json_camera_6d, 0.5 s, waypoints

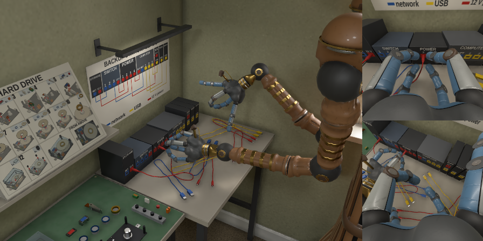R 153 -67 1731, -74 56 36, 51 13 85, 24, tips 0 -22 163, 144 0 160, 0 22 163, -145 0 159. L -49 119 1684, -86 -7 51, 23 -94 26, 33, tips 0 27 179, 26 0 179, 0 -26 179, -26 0 179. Base. Camera 1011, 0 -87 -49
{"right": {"position": [0.153, -0.067, 1.731], "rotation": [-0.429, -0.816, 0.388, 0.515, 0.132, 0.847], "gripper": 0.024, "thumb": [0.000, -0.022, 0.163], "index": [0.144, 0.000, 0.160], "middle": [0.000, 0.022, 0.163], "ring": [-0.145, 0.000, 0.159]}, "left": {"position": [-0.049, 0.119, 1.684], "rotation": [-0.463, -0.345, -0.817, 0.231, -0.936, 0.264], "gripper": 0.033, "thumb": [0.000, 0.027, 0.179], "index": [0.026, 0.000, 0.179], "middle": [0.000, -0.026, 0.179], "ring": [-0.026, 0.000, 0.179]}, "base": [0.000, 0.000, 0.000]}

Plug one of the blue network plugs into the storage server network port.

{"right": {"position": [0.136, -0.034, 1.676], "rotation": [-0.470, -0.745, 0.473, 0.600, 0.123, 0.790], "gripper": 0.025, "thumb": [0.000, -0.022, 0.163], "index": [0.147, 0.000, 0.157], "middle": [0.000, 0.023, 0.163], "ring": [-0.147, 0.000, 0.157]}, "left": {"position": [-0.087, 0.122, 1.583], "rotation": [-0.519, -0.345, -0.782, 0.182, -0.939, 0.293], "gripper": 0.043, "thumb": [0.000, 0.031, 0.179], "index": [0.031, 0.000, 0.179], "middle": [0.000, -0.031, 0.179], "ring": [-0.031, 0.000, 0.179]}, "base": [0.000, 0.000, 0.000]}
